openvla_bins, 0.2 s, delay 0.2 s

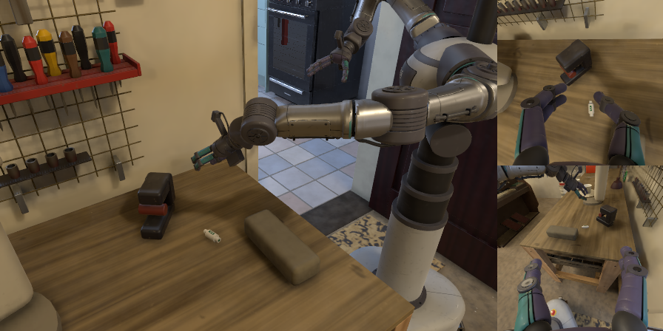R 198 -230 945, -57 74 -35, -77 -33 54, 83, tips 0 -50 96, 8 49 97, -8 49 97. L -85 -6 741, -61 39 69, 70 -13 70, 29, tips 0 21 96, 8 -20 97, -8 -20 97. Camera 588, -2 -84 -54

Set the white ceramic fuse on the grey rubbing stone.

129 142 137 128 128 128 255 128 128 128 128 128 128 128 128 128 128 142 137 128 128 128 91 128 128 128 128 128 128 128 128 128
